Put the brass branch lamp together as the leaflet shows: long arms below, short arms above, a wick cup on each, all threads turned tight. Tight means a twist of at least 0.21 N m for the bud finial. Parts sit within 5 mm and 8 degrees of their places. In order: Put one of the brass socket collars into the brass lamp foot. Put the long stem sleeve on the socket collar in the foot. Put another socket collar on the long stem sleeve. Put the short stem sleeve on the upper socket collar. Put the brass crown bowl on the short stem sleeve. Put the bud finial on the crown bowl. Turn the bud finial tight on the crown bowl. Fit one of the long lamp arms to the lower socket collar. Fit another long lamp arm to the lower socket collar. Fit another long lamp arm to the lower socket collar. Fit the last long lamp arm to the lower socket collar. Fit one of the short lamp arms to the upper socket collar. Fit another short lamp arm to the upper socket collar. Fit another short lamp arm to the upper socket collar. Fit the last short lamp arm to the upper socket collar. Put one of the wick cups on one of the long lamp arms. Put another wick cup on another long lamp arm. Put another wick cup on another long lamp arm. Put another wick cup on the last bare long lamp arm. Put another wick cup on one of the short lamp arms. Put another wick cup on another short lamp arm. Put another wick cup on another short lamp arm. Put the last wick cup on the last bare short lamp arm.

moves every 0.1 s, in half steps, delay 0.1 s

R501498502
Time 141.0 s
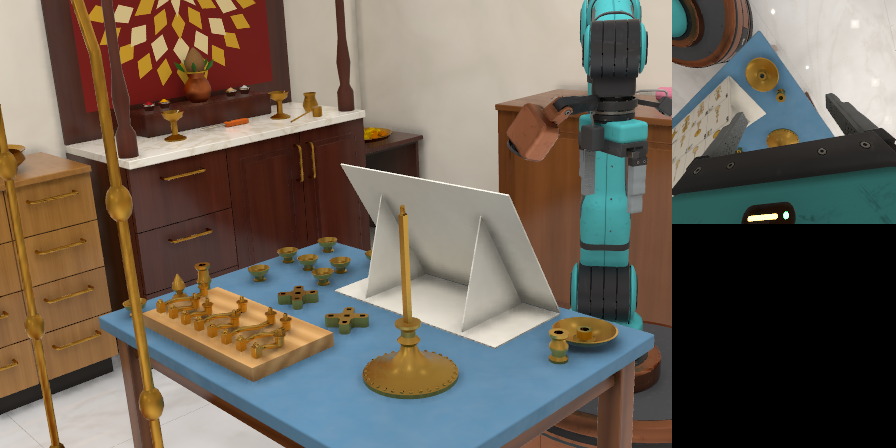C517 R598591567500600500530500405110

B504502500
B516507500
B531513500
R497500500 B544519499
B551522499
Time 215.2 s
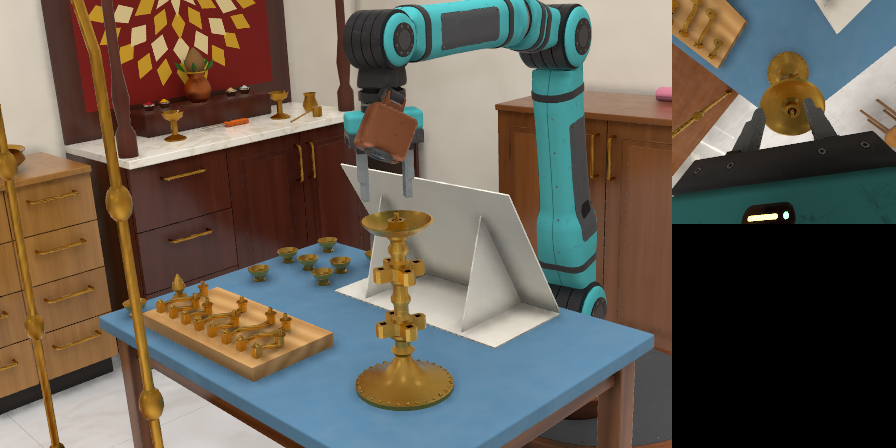C517 R510580561499600499599501516057

R388520603501490502500
R384532601501492502500
R381540598501494502500
R380544596501494502500
R377548593
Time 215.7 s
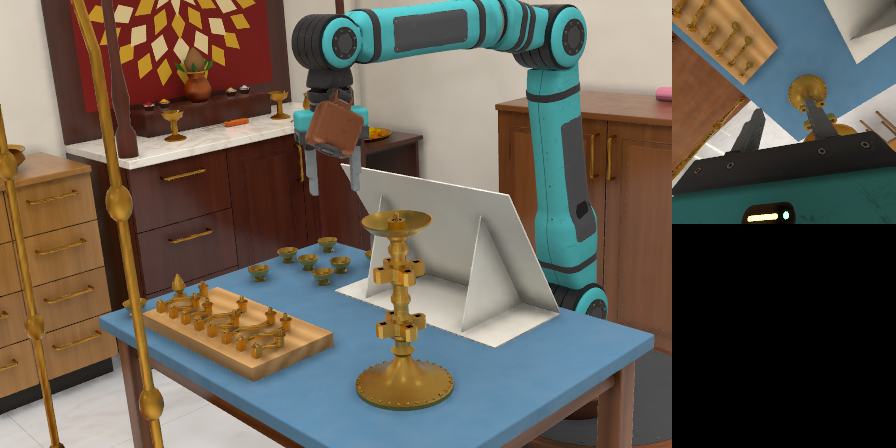C517 R490583580499600499597501522056

R379550592503494500500
R380552591
R380554591
R383556591501496502500
R384558592
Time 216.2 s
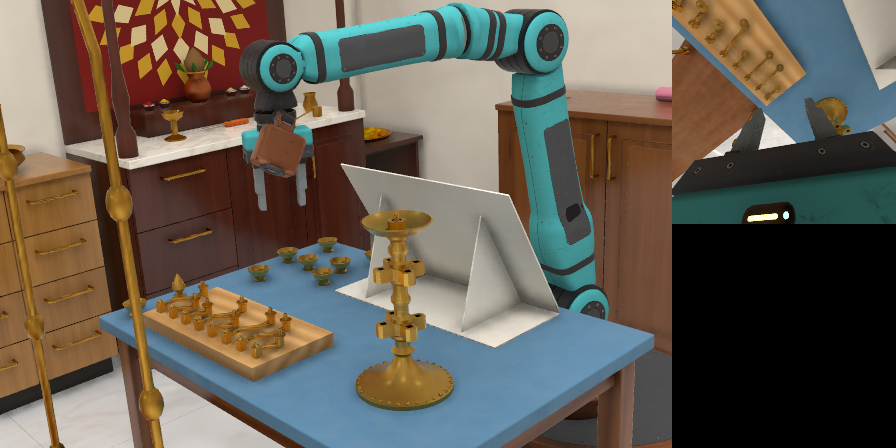C517 R467593597499600500597501526056

R387560593501496502500
R390562596
R393564596
R395566599500498500500
R398568599
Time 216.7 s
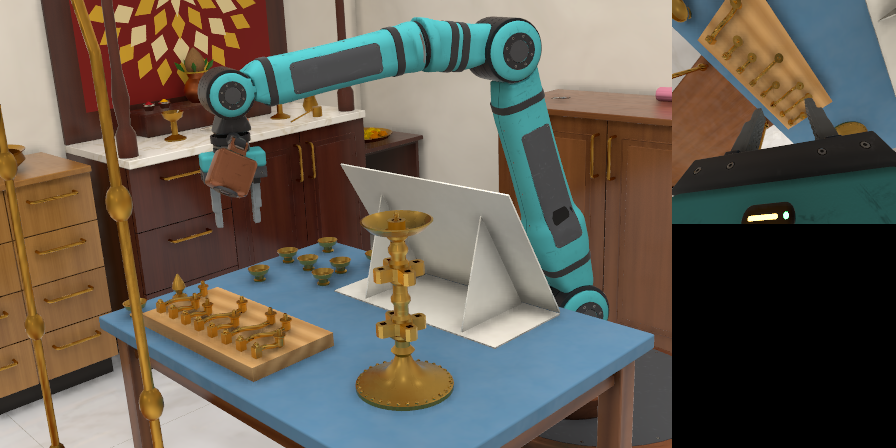C517 R445604615499600500596501528056

R400572602500498500500
R403574603
R406576603503498500500
R409576603
R415576603501498502500
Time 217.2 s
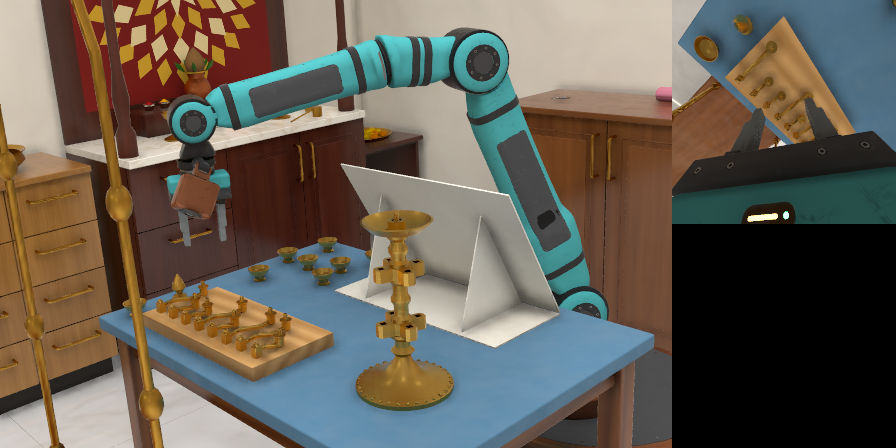C517 R428617632500600500596500529056

R419576602500498500500
R430570593
R441562582
R455548561
R471532543
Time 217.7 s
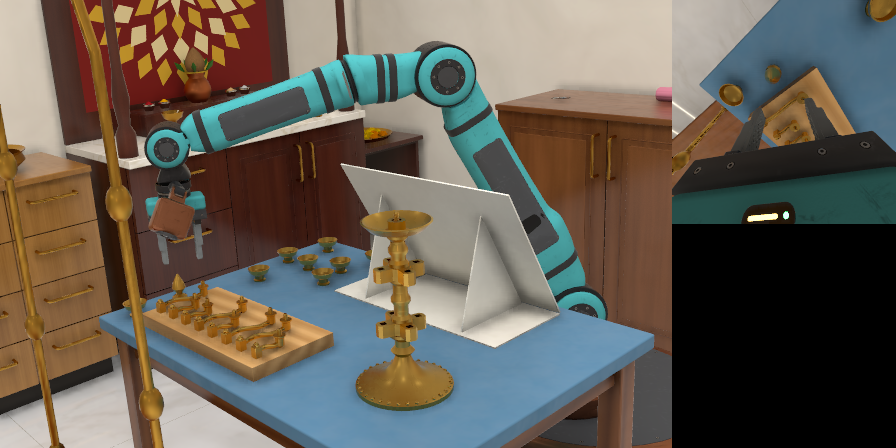C517 R411633652500600500595500530056

R484516524
R493506511
hold
hold
hold
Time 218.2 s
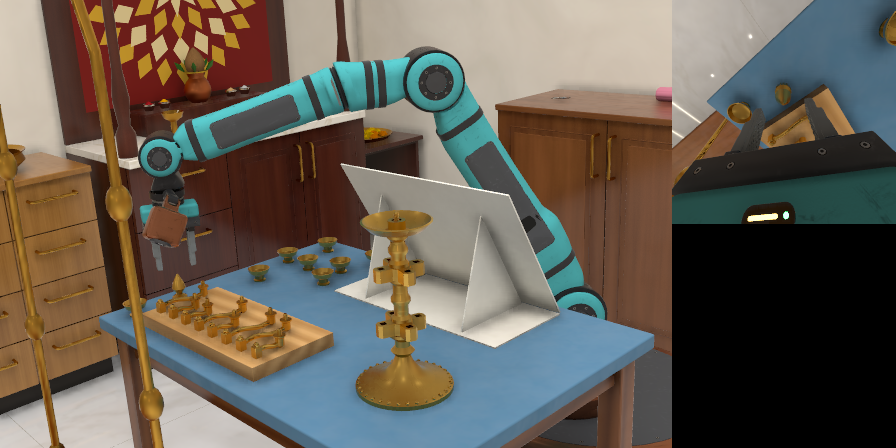C517 R407637658500600500595500530056

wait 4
R503496497
hold
hold
R503520497
R500546497
R500572497
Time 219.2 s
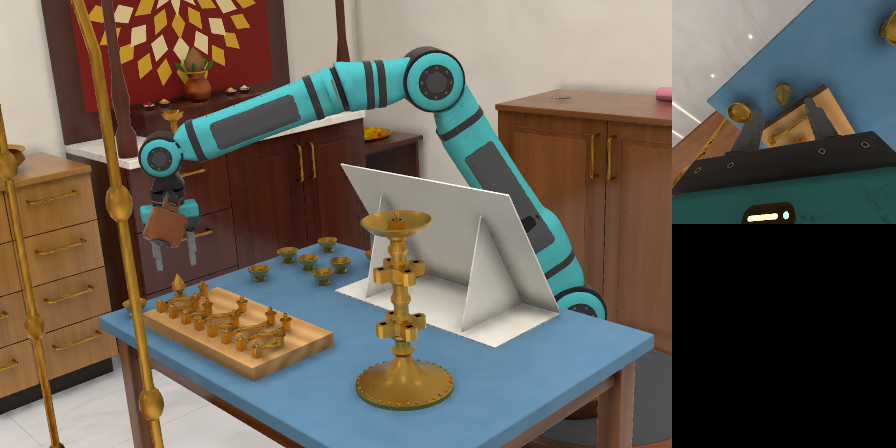C517 R407637658500600500595500530056

R500584497
R502580499
R502566499
R502548499
R502532499
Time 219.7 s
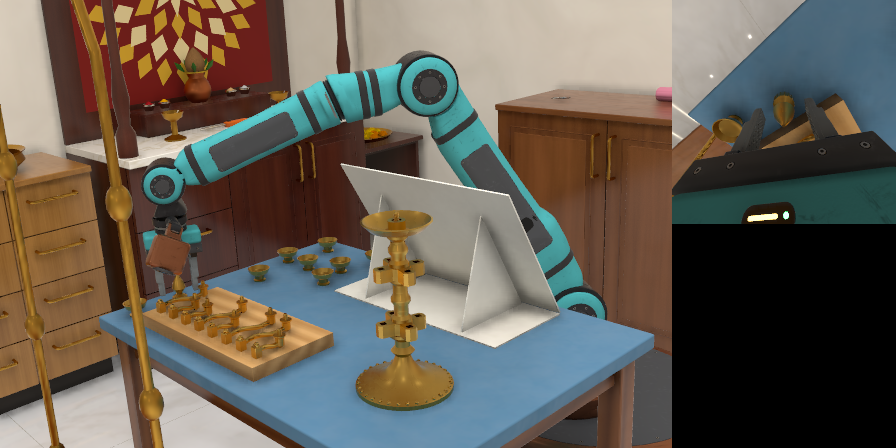C517 R407650657500600500595500530056

R502518499
hold
hold
hold
R503498500500500500460
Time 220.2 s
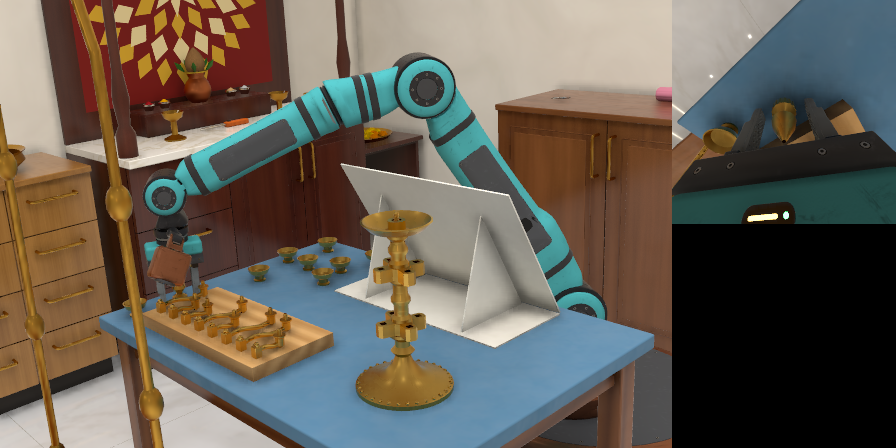C517 R407656657500600500595500530056

R503498500500500500460
R503498500500500500460
R502498499500500500466
hold
hold
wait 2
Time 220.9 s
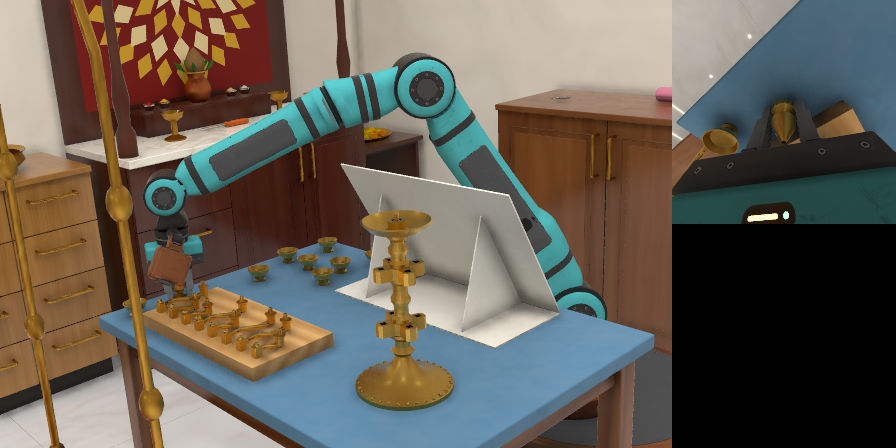C517 R407656657500600500595500530029

R503470497
R506444495498500501500
R515414490500500503500
R526396481498500504500
R538382468500500506500
R550376457498500507500
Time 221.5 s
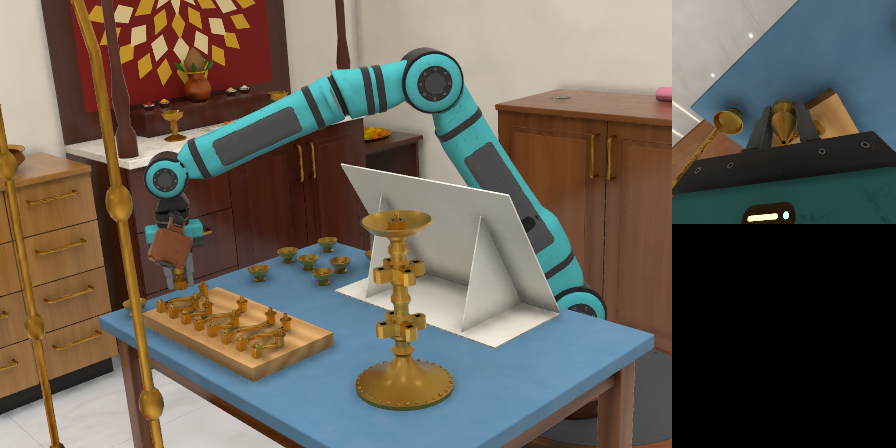C517 R409645656499600500595501530029

R564374446
R575380437500498506500
R586390428
R592400420
R598408415500498500500
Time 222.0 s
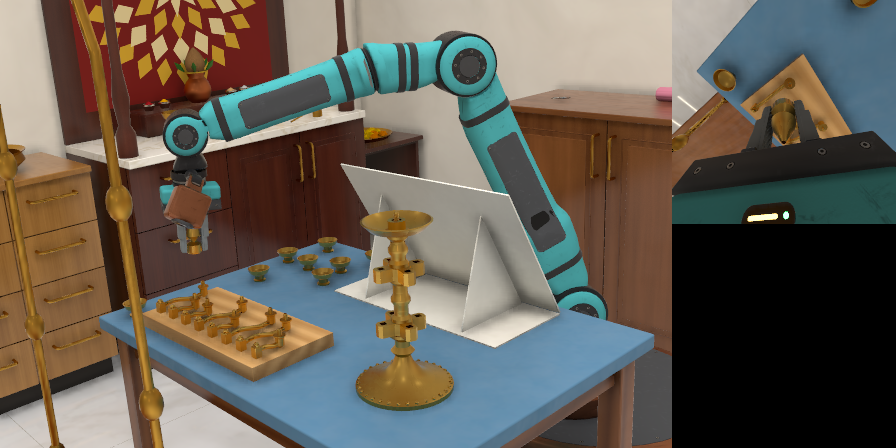C517 R421623645495600499595505530029

R603416411500496500500
R606422408
R609428408502496499500
R609432406
R610436404503496497500
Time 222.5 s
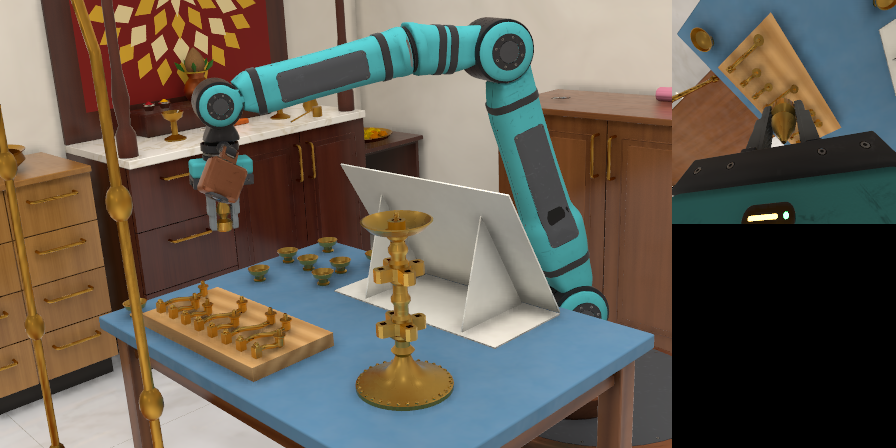C517 R438610630495600500595505532029

R610440404
R612444403502496496500
R612446403502496496500
R613448402
R613448402502496496500
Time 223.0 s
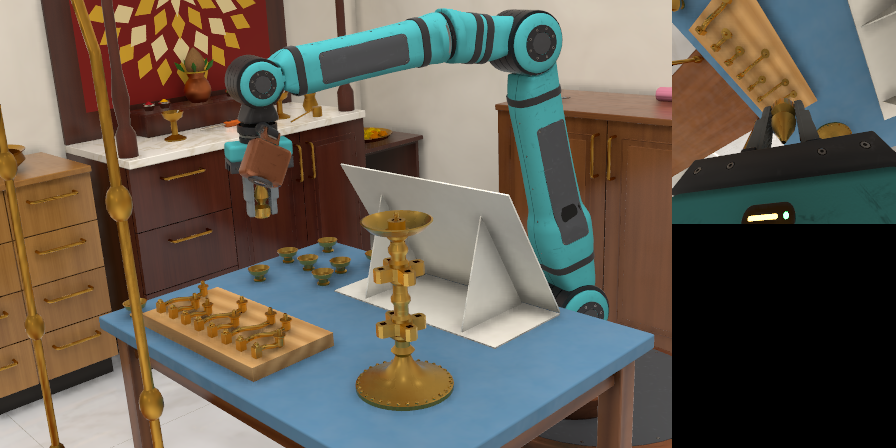C517 R461598609496600502594503535029

R613450402
R614452399502496496500
R614454399
R612454397
R612456397500498497500
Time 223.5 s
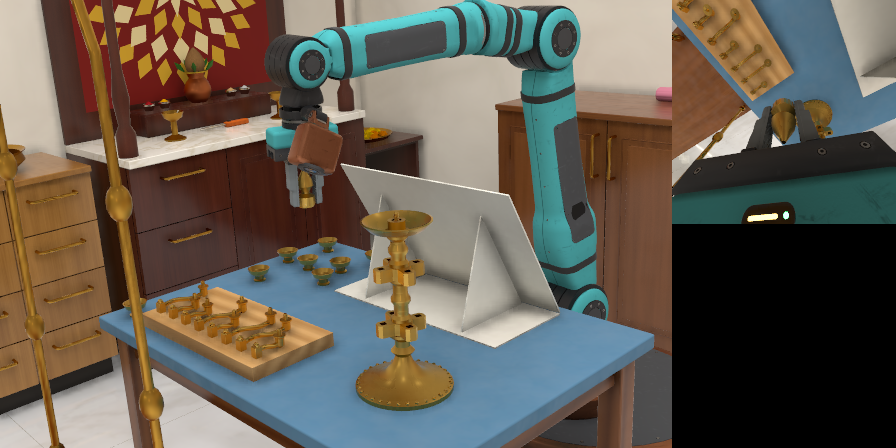C517 R482589590498600503593500536029

R611458396
R608462393499498496500
R607466391
R602472391496500495500
R591480397495500497500
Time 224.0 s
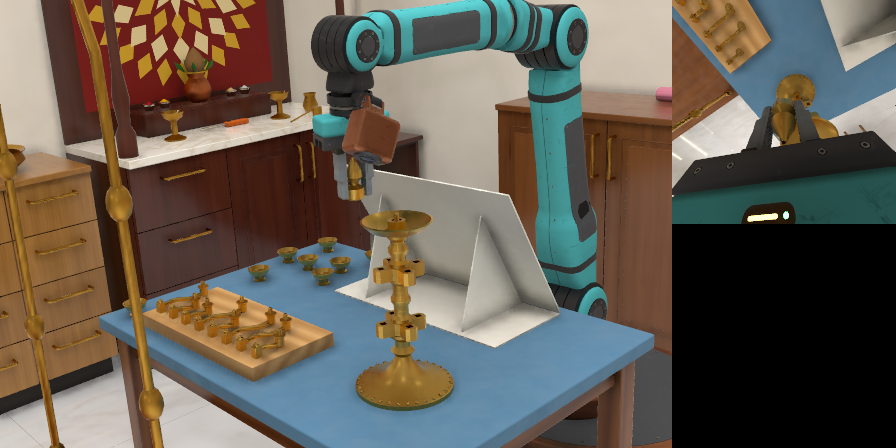C517 R502582570499600504593499537029

R577488409
R557494431494502500500
R540496451
R522498473
hold
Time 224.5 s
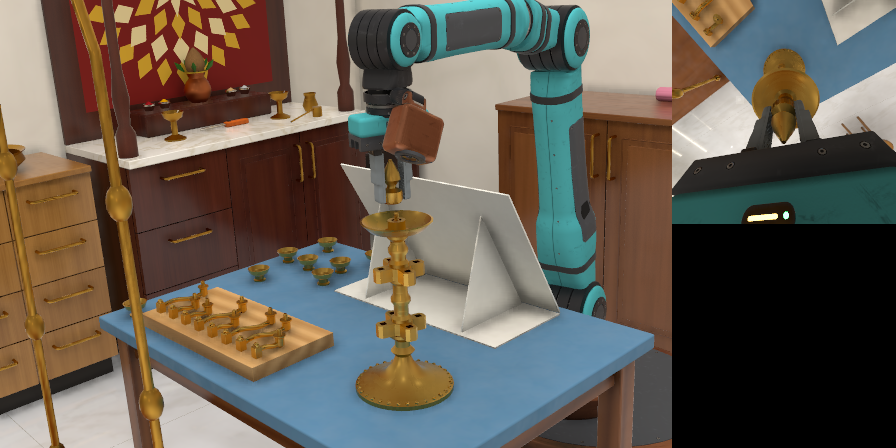C517 R514581555500600501593499537029

R505498496
hold
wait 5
R500496506
hold
hold
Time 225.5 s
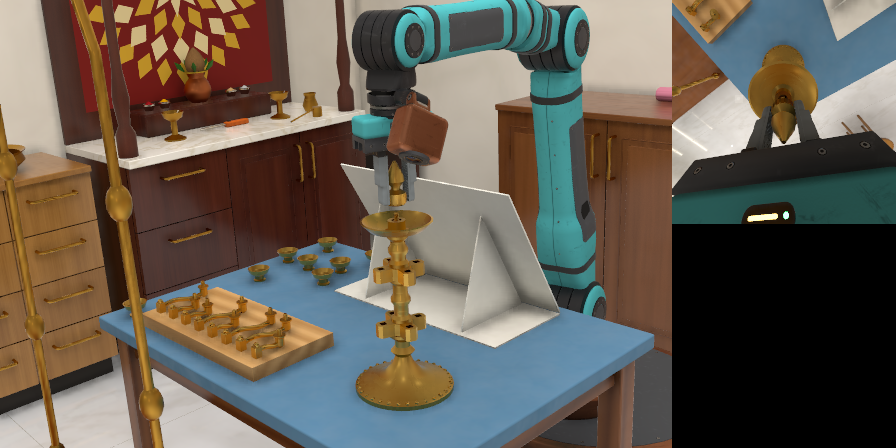C517 R515581553500600500593500537029

hold
hold
R501504504
R501514504
R501520504
R501520504498500501500
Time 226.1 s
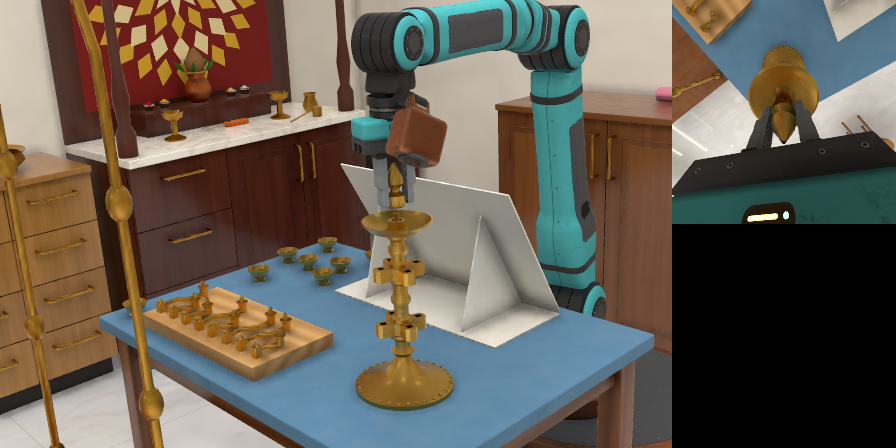C517 R515582554500600501593500537029

R503518503
R503516503
hold
hold
hold
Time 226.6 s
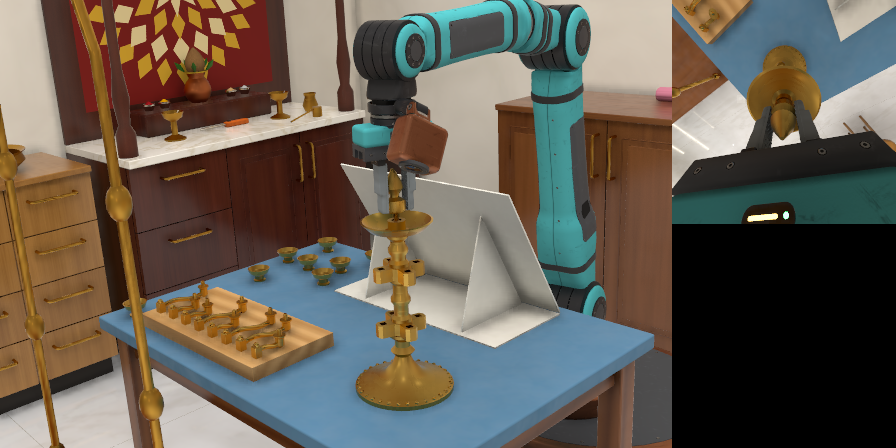C517 R515585554499600500593501536030

hold
hold
R502508499500542497500
R502508499500586497500
R500508500499624498500
R501504502500640500500
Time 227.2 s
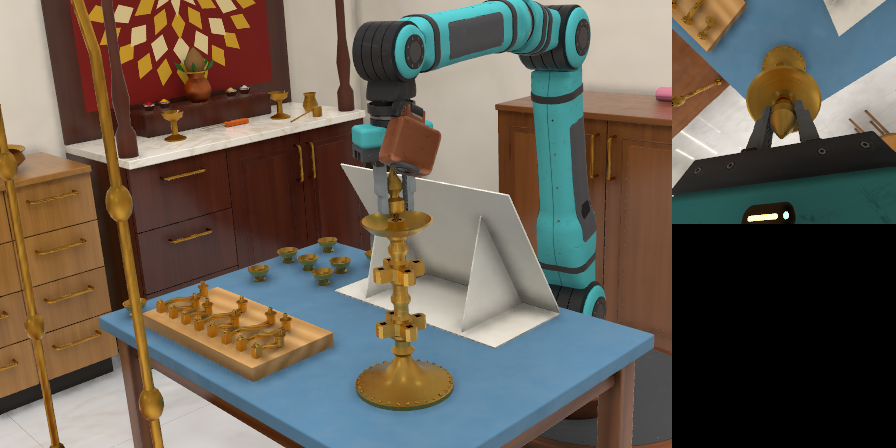C517 R515585554500600500598500522029

R500498503500644503500
R500498503501646502500
R500498503501646502500
R500498503500646500500
R500498503500646503500
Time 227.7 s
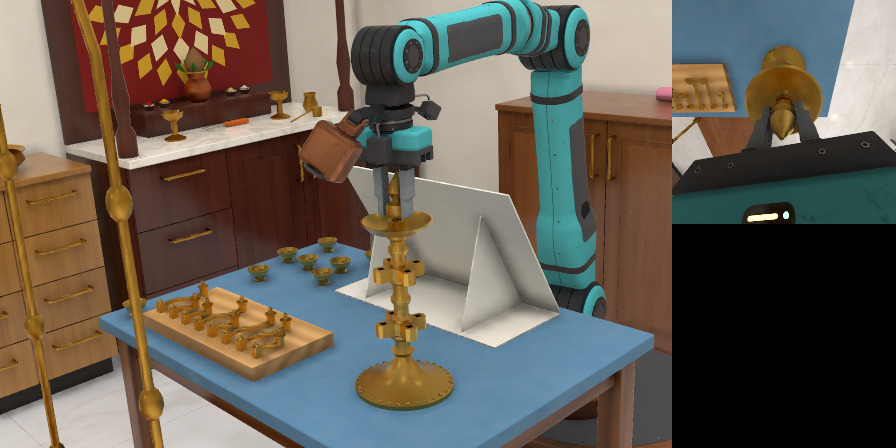C517 R514586554501600500576500434029

R500498503500648503500
R498498504501648502500
R498498504501648502500
R500498506500646500500
R500498506501646502500
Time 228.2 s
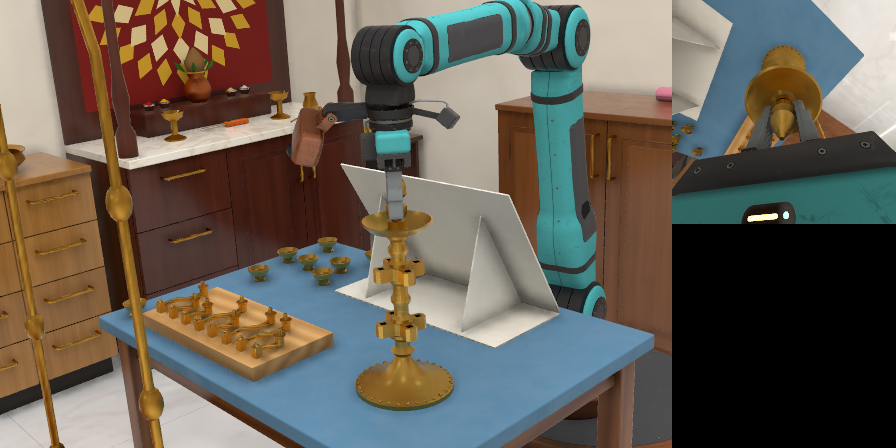C517 R514586554500600500489500401029

R500498506500646500500
R500498506502646499500
R500498506502648499500
R501498504502648499500
R501498504503648500500
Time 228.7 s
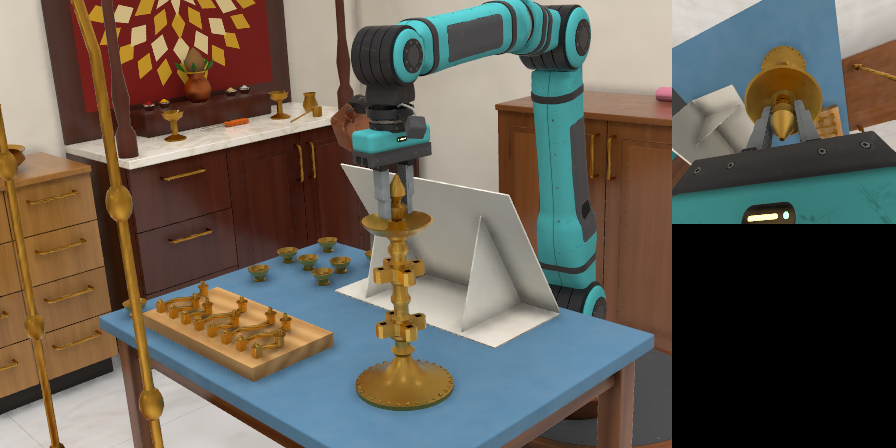C517 R514586554500600499412500453029

R501498504501640502500
R500498503500604500500
R500498503500562500510
R498498504500526500509
hold
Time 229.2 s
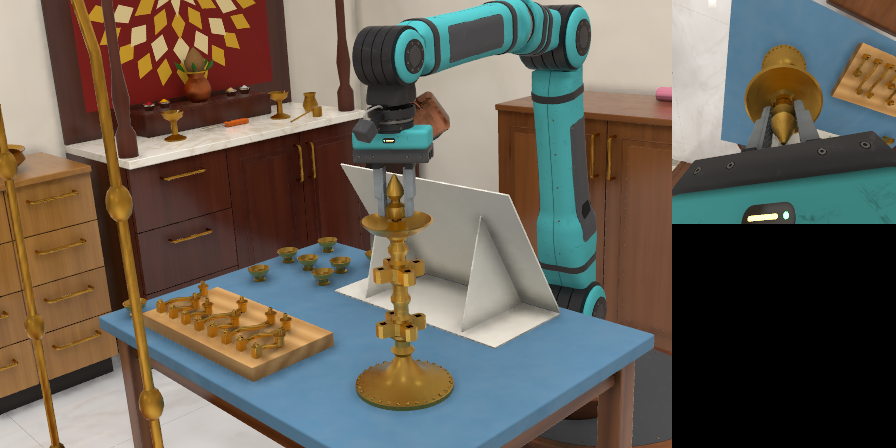C517 R515586554500600500405500532037

R503498503
hold
hold
hold
R501496502500454500500
R501496502500410500500
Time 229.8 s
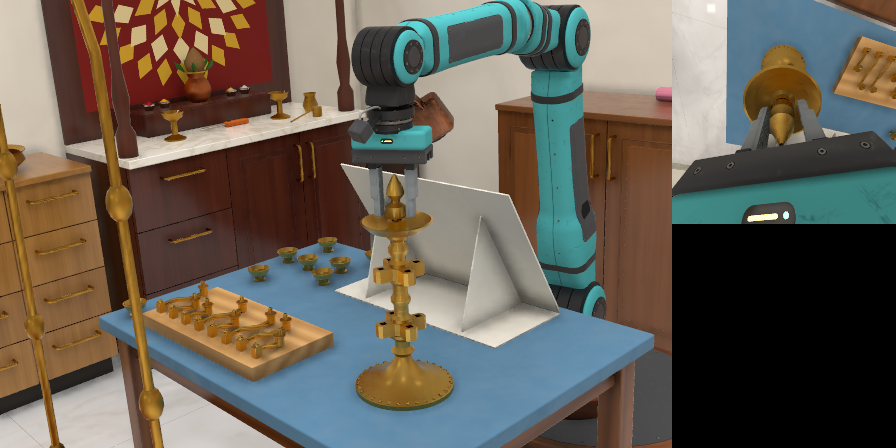C517 R514587555500600500406500535038

R501496502500370500500
R503498503500354500500
R503498503500350500500
R503498503500348500500
R501498502498348501500
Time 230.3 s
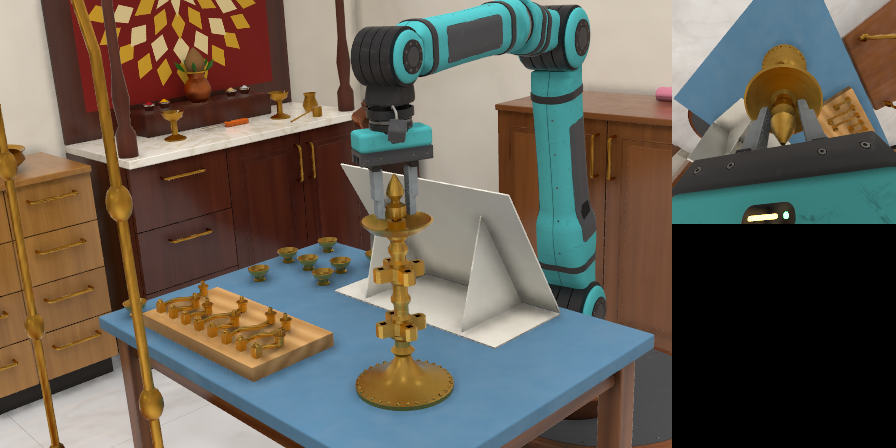C517 R514587554500600500407500463038

R501496502498346501500
R501496502498346501500
R503496503498346501500
R503498503498346501500
R503498503498348501500
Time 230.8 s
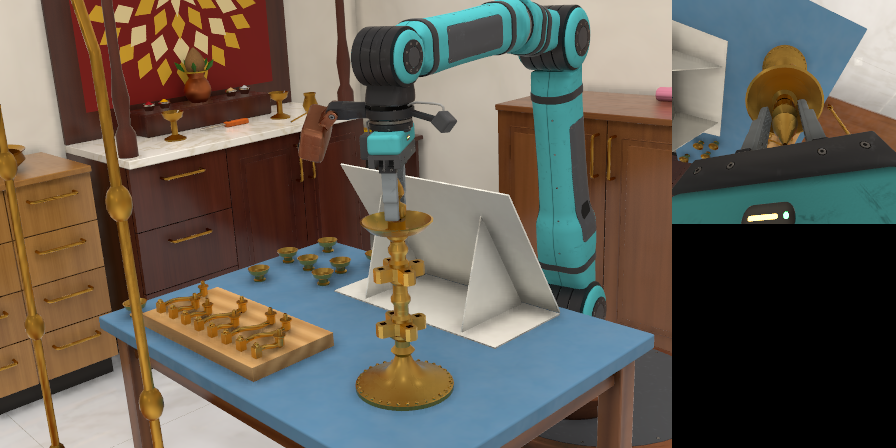C517 R515587554500600500472500404038

R501498502500348500500
R501496502500348500500
R501496502500346500500
R500496503499346498500
R501496504497346500500
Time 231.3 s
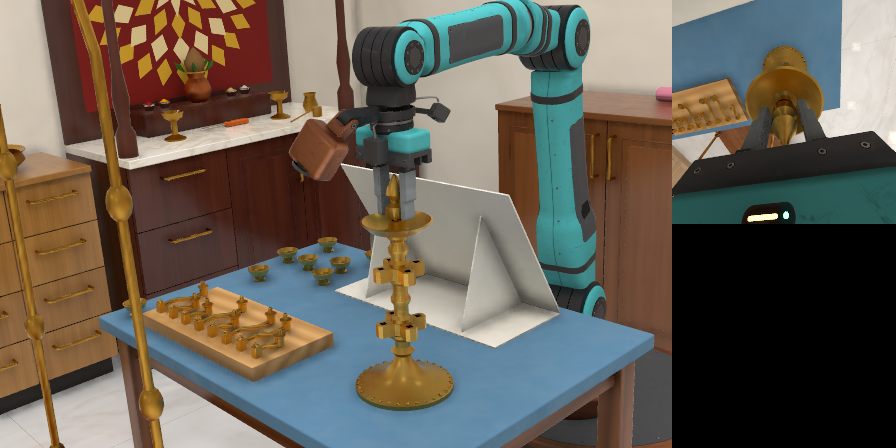C517 R515587554500600501573501432038

R500498503499348498500
R501498502499348498500
R501498502500348500500
R501498502500346500500
R503496503500346500500
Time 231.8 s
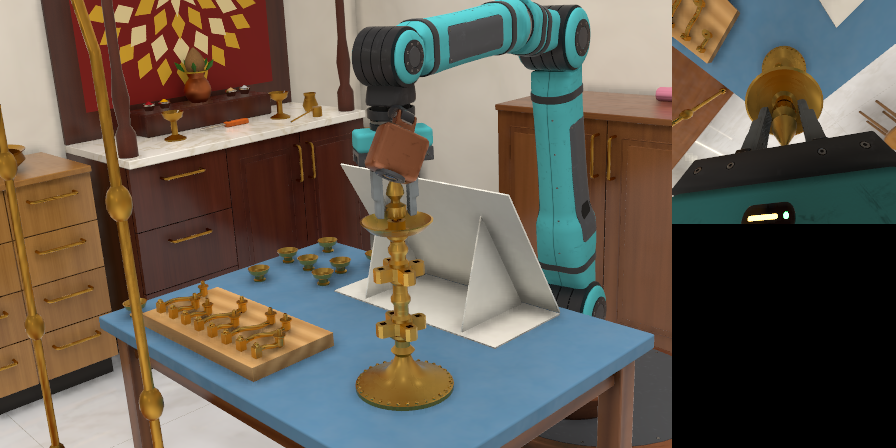C517 R515587554500600500597500526038

R503496503500346500500
R503498503500346500500
R501498502500348500500
R501498502502348499500
R501498502502348499500
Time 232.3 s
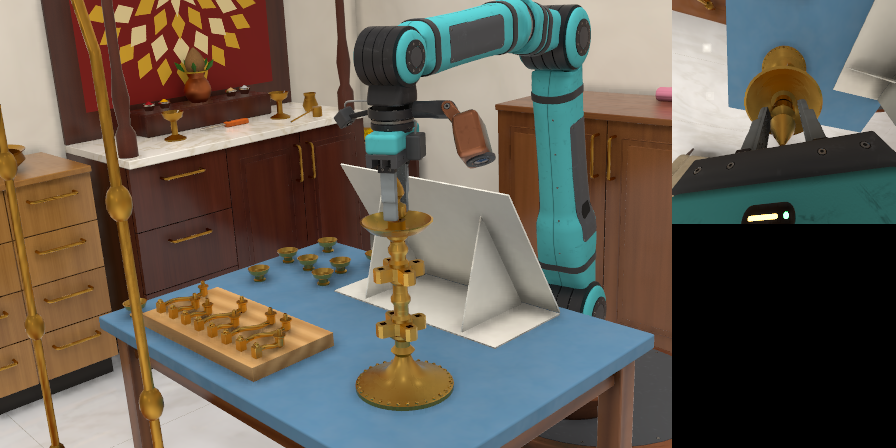C517 R515587554499600500539500592038

R501498502502354499500
R501496502500392500500
R503496503500436500500
R503496503500472500500
R503498503500490500462
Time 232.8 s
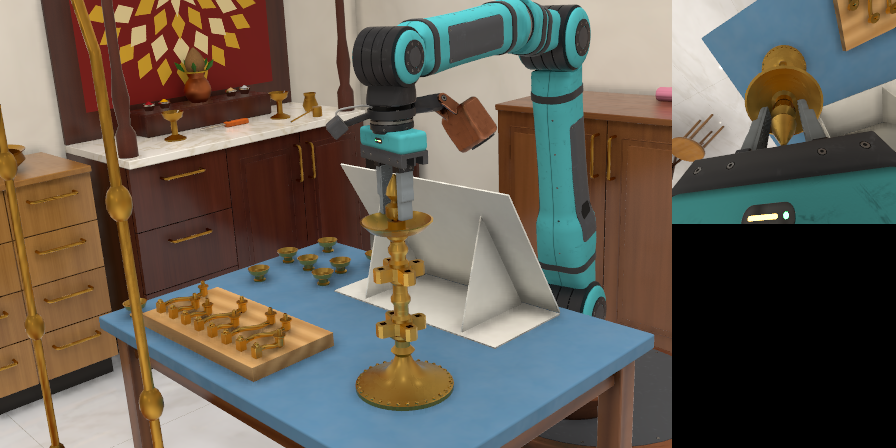C517 R515587554500600500448500585038

R500498503500498500500
hold
hold
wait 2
R500498503500546500500
R500498503500590500500
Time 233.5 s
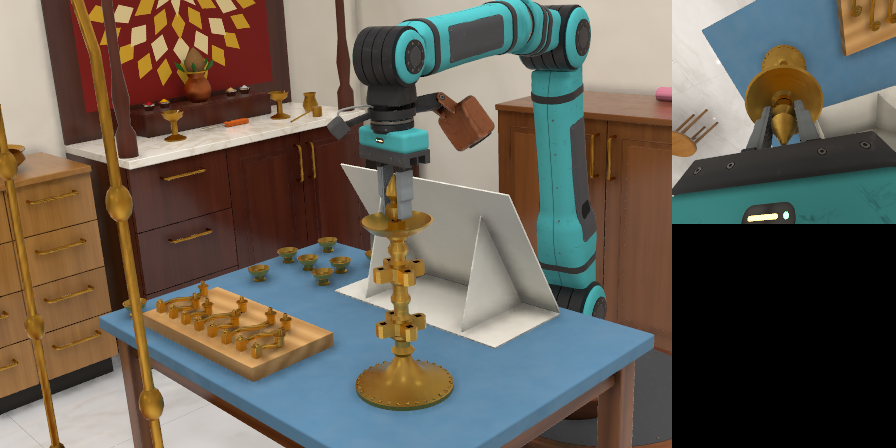C517 R515587554500600500445500583029

R500498503500630500500
R501498504500646500500
R501498504500652500500
R501498504500654500500
R501498504500656500500
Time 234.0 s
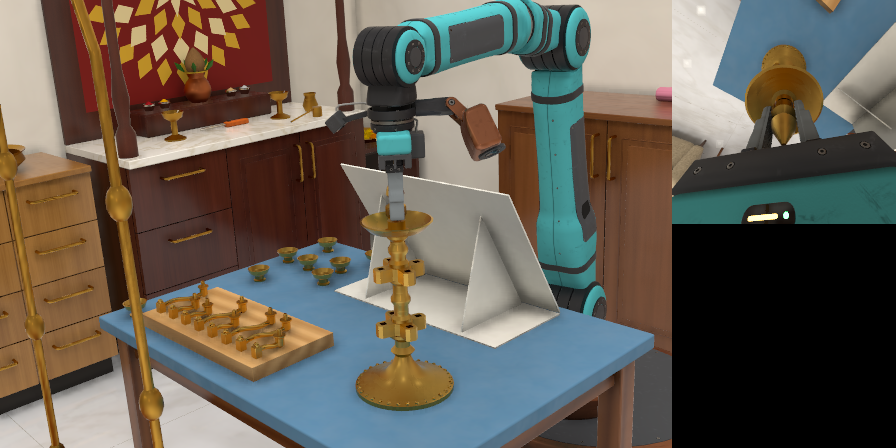C517 R515587554500600500514500599029

R501498504500656500500
R501498504500656500500
R502498506500654500500
R502498506500654500500
R502498506500654500500
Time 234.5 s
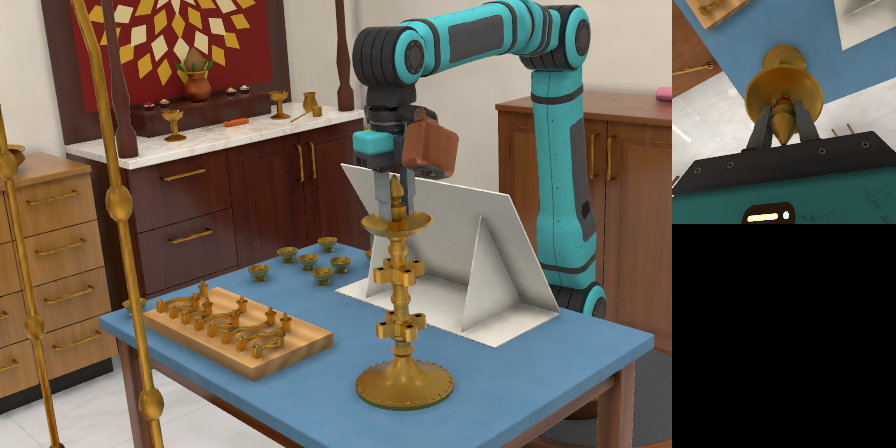C517 R515587554500600500591500541029

R502498506500656500500
R504498505500656500500
R504498505500656500500
R504498505500654500500
R504498505502654499500
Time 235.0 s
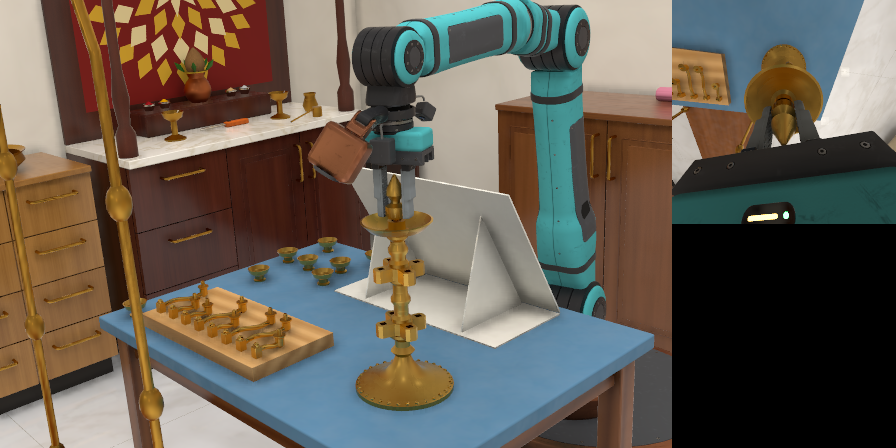C517 R514587554500600500583500444029

R504498505502654499500
R504498505502656499500
R504498505500656500500
R505498503500656500500
R504498502500654500500
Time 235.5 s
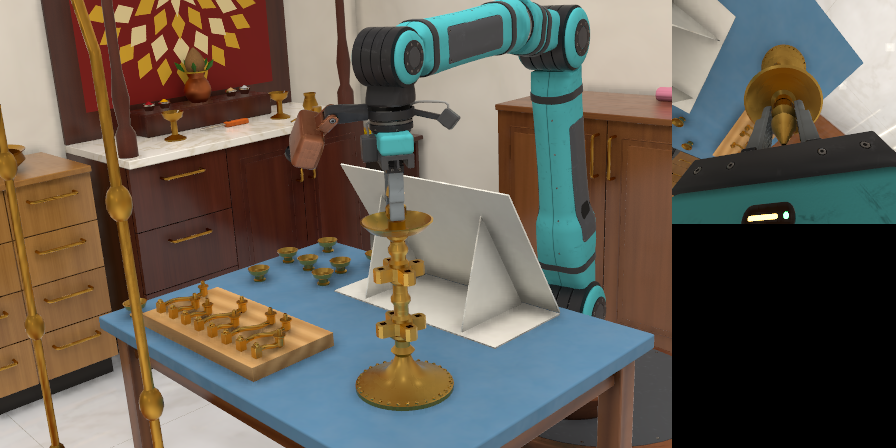C517 R514587554500600500507500400029

R504498502500654500500
R504498502499654498500
R504498502499656498500
R504498502499656498500
R503498503499656498500
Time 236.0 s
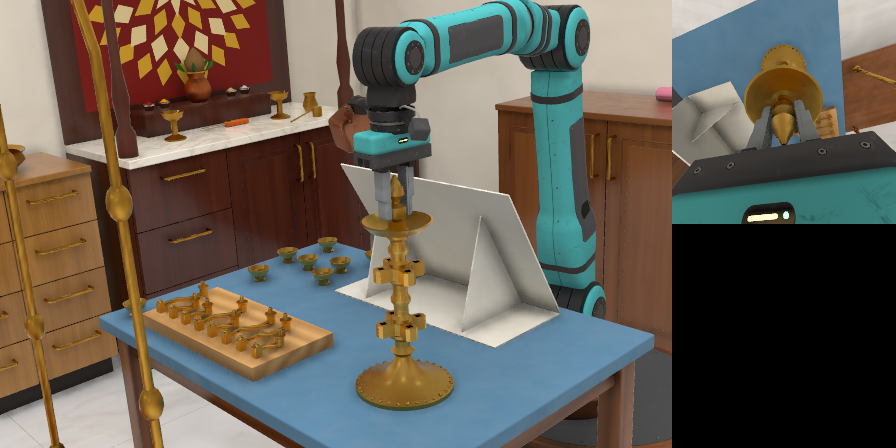C517 R514587554499600500414500449029

R501498502499648498500
R501498502500610500500
R501498502500566500510
R501498502500528500509
hold
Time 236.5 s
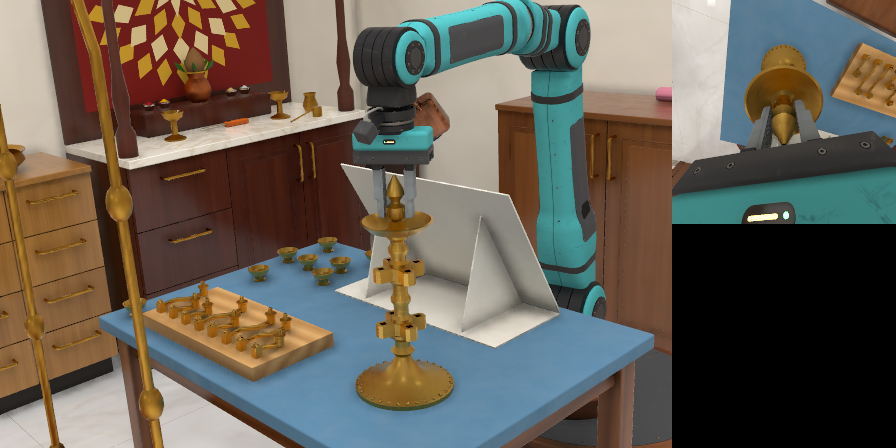C517 R515587554500600500405499531040

hold
hold
hold
R501498502499454498500
R503498503499410498500
R503498503500370500500
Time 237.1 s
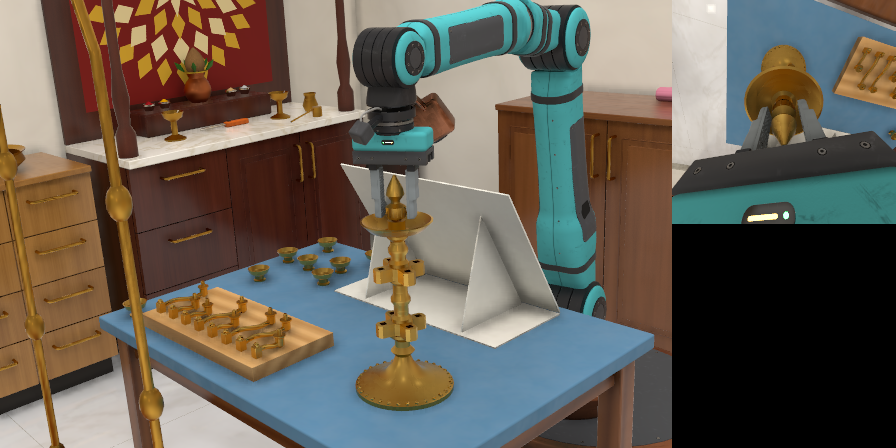C517 R515587554500600500405500533038

R503496503500354500500
R501496502498348501500
R501496502500348500500
R501498502498348501500
R503498503498348501500
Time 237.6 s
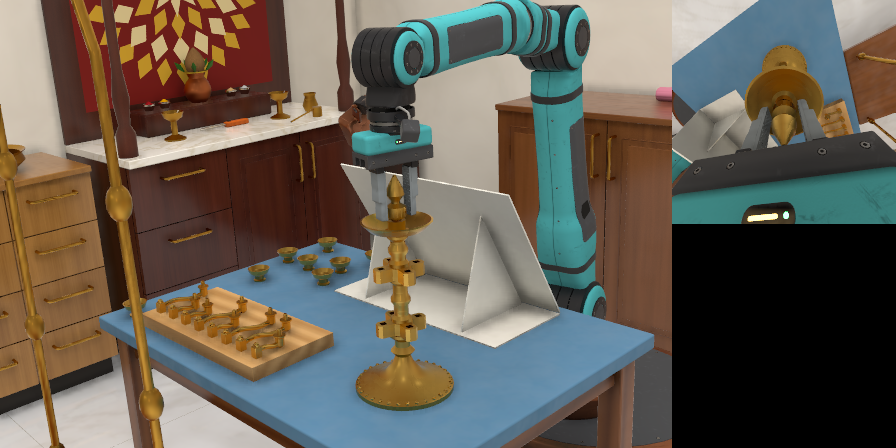C517 R515587554501600500416500445038

R503496503498346501500
R501496504498346501500
R500496503498346501500
R500498503498346501500
R501498502500348500500
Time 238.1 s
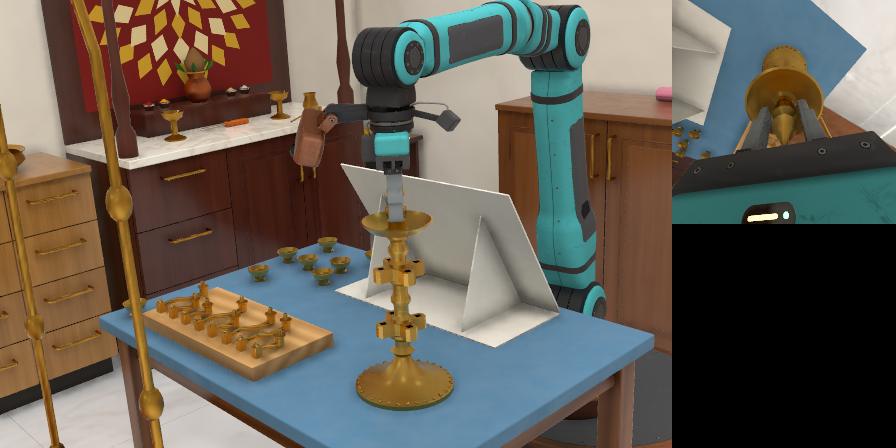C517 R515587554500600500502500400038

R503498503500348500500
R503496503500348500500
R501496504500346500500
R501496504497346500500
R500498503499346498500
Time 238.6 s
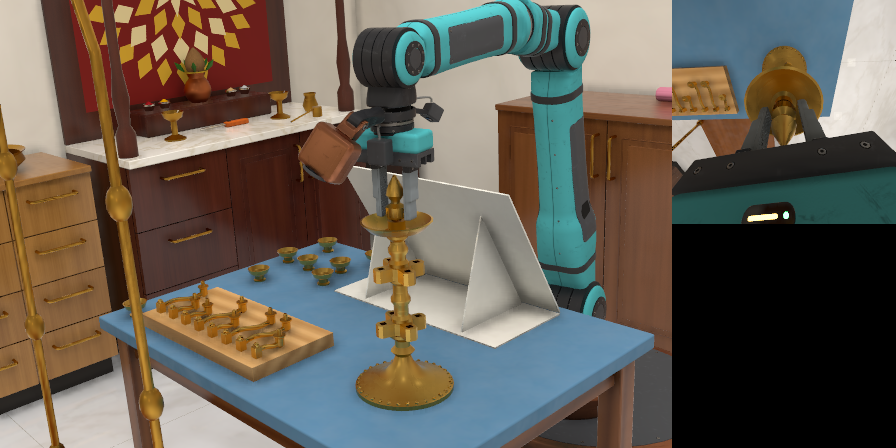C517 R515587554500600501585500448038

R500498503499348498500
R501498502500348500500
R501498502500348500500
R503496503500346500500
R503496503500346500500
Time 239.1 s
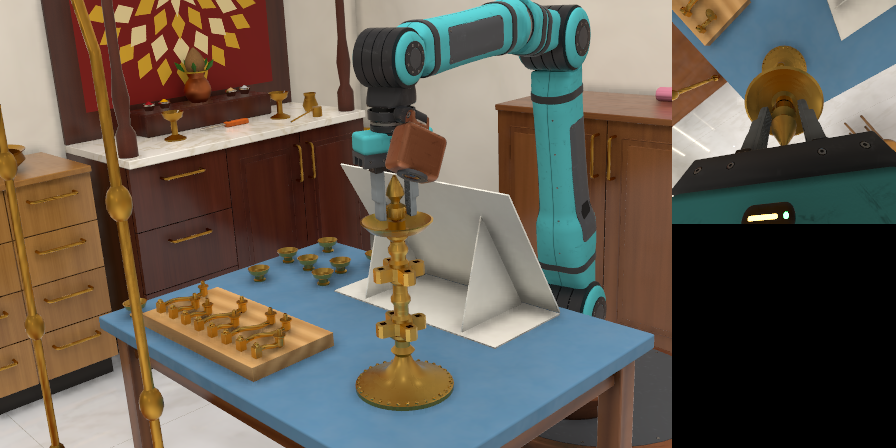C517 R515587554500600500590500544038

R501496504500346500500
R500498503502348499500
R500498503502348499500
R501498502502348499500
R501498502500354500500
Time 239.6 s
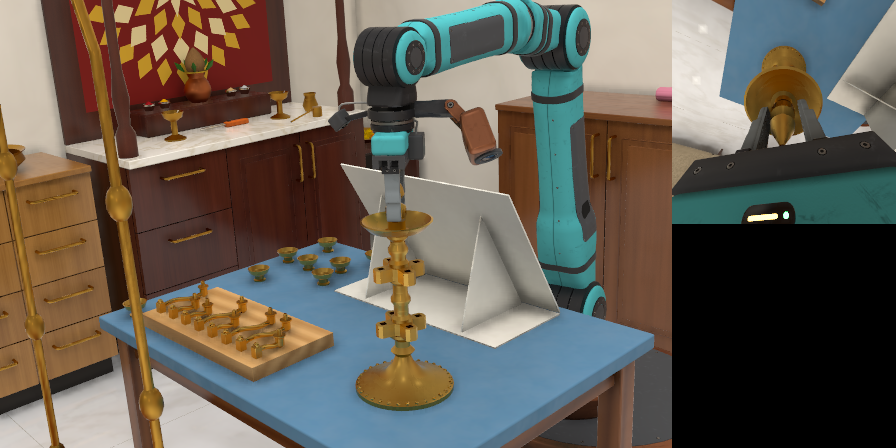C517 R515587554499600500510500599038

R503496503500390500500
hold
hold
R501498502500492500462
hold
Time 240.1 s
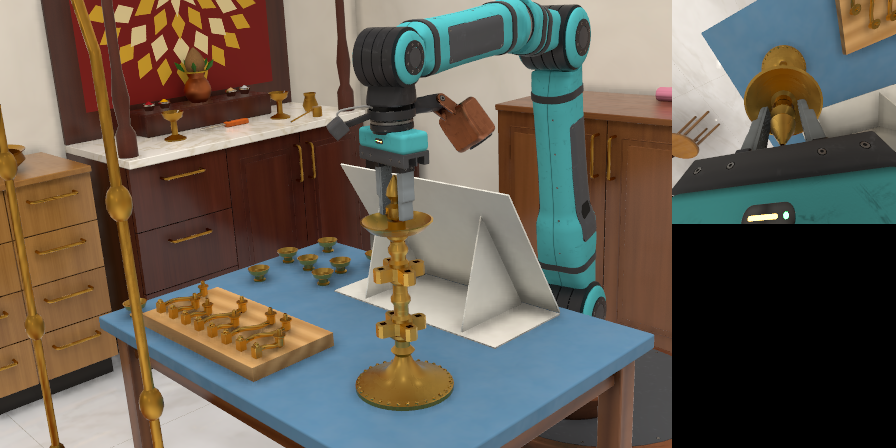C517 R515587554500600500446500584038

hold
hold
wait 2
R501498504500544500500
R501498504500590500500
R501498504500630500500
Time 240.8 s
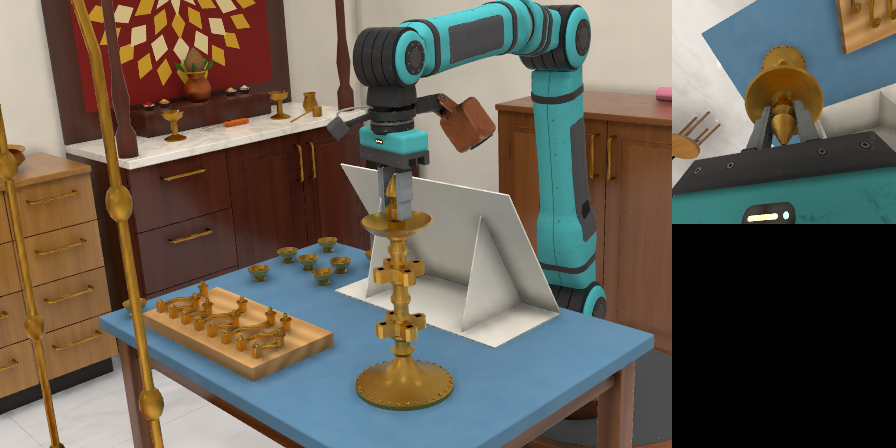C517 R515587554500600500452500588029

R501498504500646500500
R501498504500652500500
R501498504500654500500
R501498504500656500500
R501498504500656500500
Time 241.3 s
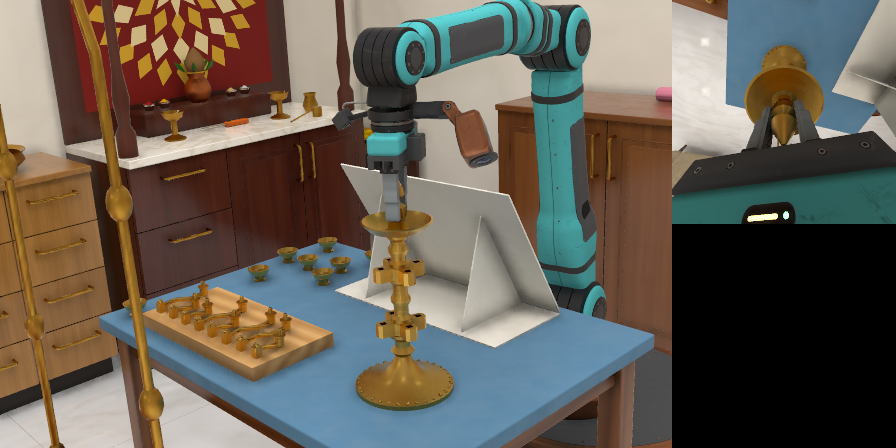C517 R515587554500600500543500590029

R502498506500656500500
R502498506500654500500
R502498506500654500500
R502498506500654500500
R502498506500654500500
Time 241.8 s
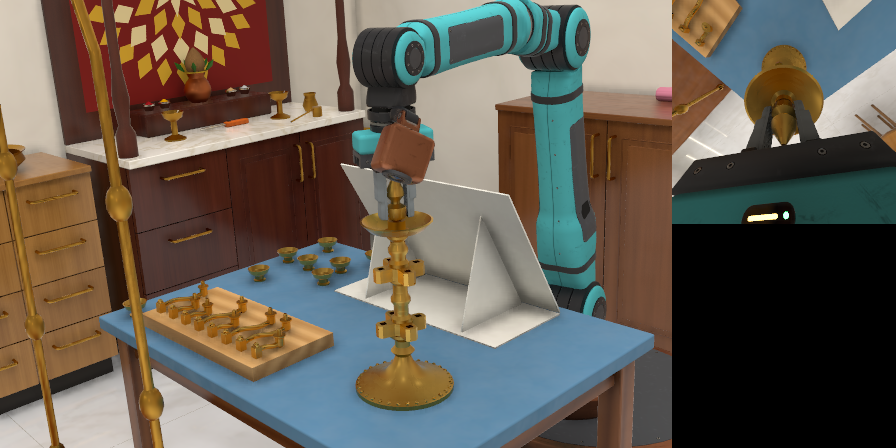C517 R515587554500600500599500512029

R504498505500656500500
R504498505500656500500
R504498505500656500500
R504498505500654500500
R504498505500654500500
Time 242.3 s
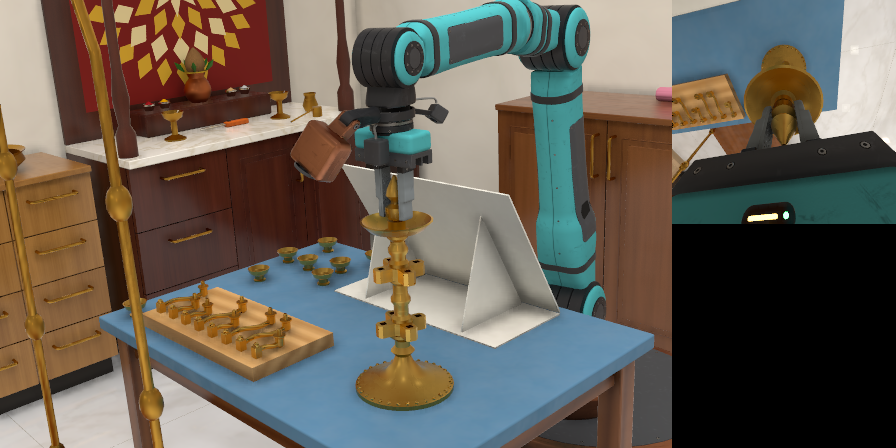C517 R514587554500600500562500422029

R504498505500654500500
R504498505500654500500
R503498503500656500500
R503498503500656500500
R503498503500656500500
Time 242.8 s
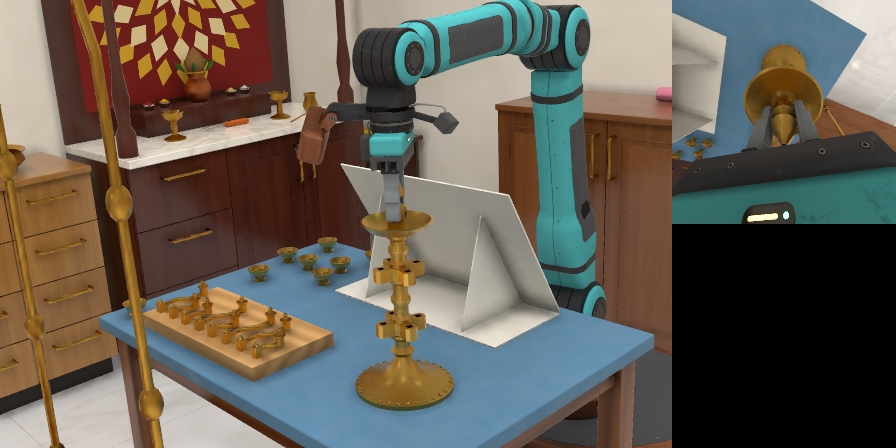C517 R514587554499600500467500406029

R503498503499654498500
R503498503499654498500
R503498503499654498500
R503498503500654500500
R503498503500646500500
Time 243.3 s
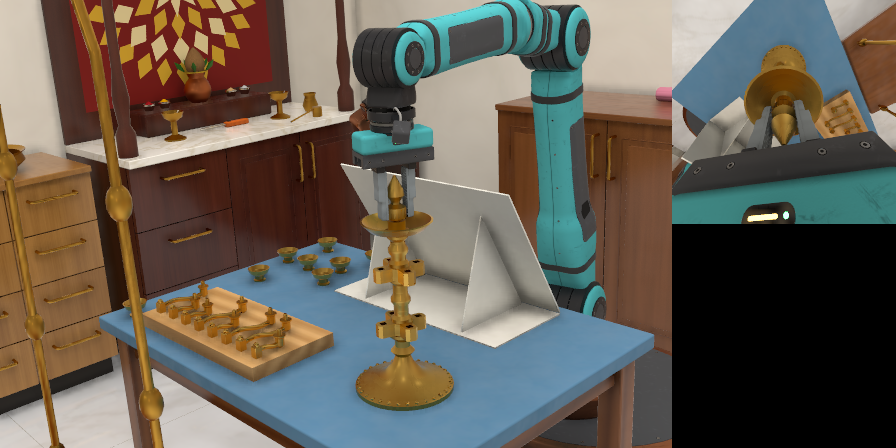C517 R515587554500600500405500468029

R503498503500608500500
R503498503500564500510
R501498502500528500509
hold
hold
